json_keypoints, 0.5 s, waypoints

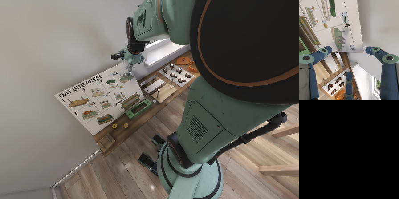R 415 -193 284, 52 -20 -83, 42 -79 46, 94, tips 0 -57 147, 47 27 147, -47 27 147. Base. Camera 27 151 628, 35 -48 -81, -81 -59 0
{"arm": {"points": [353.0, -168.6, 383.8, 391.6, -148.2, 258.3, 439.3, -238.0, 310.3], "thumb": [0.0, -56.5, 146.7], "index": [47.2, 27.1, 146.6], "middle": [-47.1, 27.0, 146.6]}, "base": [0.0, 0.0, 0.000]}

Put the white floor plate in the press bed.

{"arm": {"points": [334.3, -284.4, 273.4, 325.8, -285.7, 141.4, 419.3, -329.5, 182.6], "thumb": [0.0, -54.0, 146.9], "index": [46.6, 26.5, 147.0], "middle": [-46.6, 26.5, 147.0]}}
